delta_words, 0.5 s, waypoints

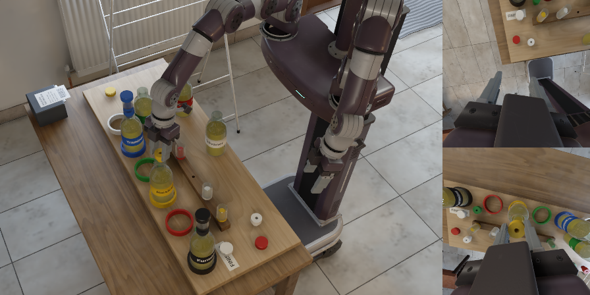R -139 1218 983, -11 98 -14, -80 0 60, 35. L 294 1143 843, -20 98 -3, -17 -1 99, 60. Base. Camera 1478, 3 77 64, 100 -4 0

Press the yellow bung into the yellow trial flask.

R left 4 down 11 away 1 tipaway 0 close 35 L right 0 tipaway 0 B500500500
